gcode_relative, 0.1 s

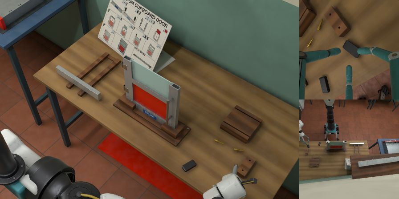R 591 -408 76, 50 17 -85, -81 -26 -53, 44, tips 0 -28 199, 24 14 199, -25 14 199. Base. Camera -183 -604 1569, 48 38 -79, 62 -79 0

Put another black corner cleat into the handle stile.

G91 G1 X2.1 Y0.0 Z-4.7 A0.0 B0.0 C0.0 S44.0
